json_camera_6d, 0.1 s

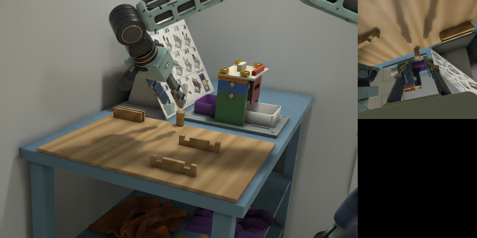R -20 -55 1145, 32 52 79, -85 -21 48, 42. Base. Camera 1262, 6 -95 -31
{"arm": {"position": [-0.020, -0.055, 1.145], "rotation": [-0.417, 0.830, -0.371, -0.851, -0.213, 0.480], "gripper": 0.042}, "base": [0.000, 0.000, 0.000]}

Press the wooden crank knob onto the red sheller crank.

{"arm": {"position": [-0.014, -0.045, 1.160], "rotation": [-0.414, 0.834, -0.364, -0.851, -0.212, 0.481], "gripper": 0.042}, "base": [0.000, 0.000, 0.000]}
